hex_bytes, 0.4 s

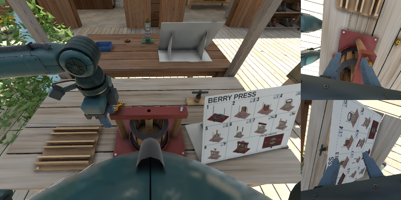R 460 235 229, 0 94 35, 57 28 -77, 52. L -132 333 221, 0 100 0, -2 0 100, 44. Base. Head 0 49. Camera 578, 0 75 66, 100 0 0

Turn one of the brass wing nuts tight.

80080080080080080086B8469448008008008009A0800800800800800
